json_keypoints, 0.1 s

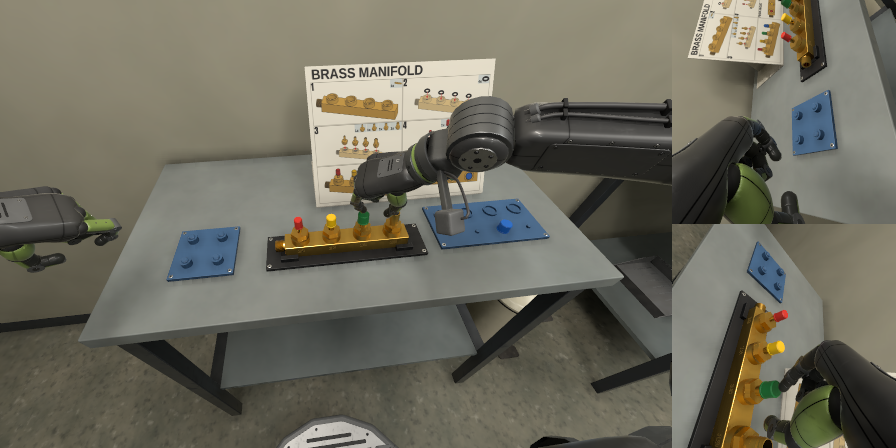R 449 -124 995, 32 -11 -94, 34 94 0, 17, tips 16 25 124, 15 69 126, 6 43 74, -10 40 66, -22 39 60. L 388 326 1022, 32 19 -93, -50 86 0, 22, tips 17 -21 106, 17 -73 107, 6 -43 74, -10 -40 66, -21 -39 60. Base. Head -7 47. Camera 100 -9 1347, 67 -8 -74, -12 -99 0
{"right": {"points": [410.6, -110.7, 1107.8, 442.3, -141.5, 994.7, 454.7, -107.0, 994.7], "thumb": [15.5, 24.6, 124.3], "index": [15.4, 69.1, 125.7], "middle": [6.3, 43.5, 73.8], "ring": [-9.6, 40.5, 65.6], "little": [-21.7, 38.8, 59.6]}, "left": {"points": [349.9, 303.2, 1132.8, 377.9, 344.3, 1021.6, 398.9, 308.3, 1021.4], "thumb": [16.8, -21.2, 106.2], "index": [16.6, -72.6, 107.4], "middle": [6.4, -43.2, 74.4], "ring": [-9.7, -40.1, 66.0], "little": [-21.0, -39.4, 59.8]}, "base": [0.0, 0.0, 0.000], "head": [-0.122, 0.826]}

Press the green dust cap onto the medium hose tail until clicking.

{"right": {"points": [410.1, -111.7, 1101.0, 441.7, -142.8, 988.0, 454.2, -108.1, 987.9], "thumb": [15.7, 23.9, 124.3], "index": [15.3, 68.8, 125.6], "middle": [6.3, 43.6, 74.1], "ring": [-9.6, 40.5, 65.8], "little": [-21.6, 38.8, 59.6]}, "left": {"points": [349.9, 303.4, 1132.7, 377.8, 344.6, 1021.5, 398.9, 308.5, 1021.3], "thumb": [16.7, -21.2, 106.2], "index": [16.8, -72.8, 107.3], "middle": [6.5, -43.3, 73.7], "ring": [-9.8, -40.0, 65.9], "little": [-20.8, -39.5, 59.9]}, "base": [-0.1, -0.2, 0.000], "head": [-0.123, 0.825]}
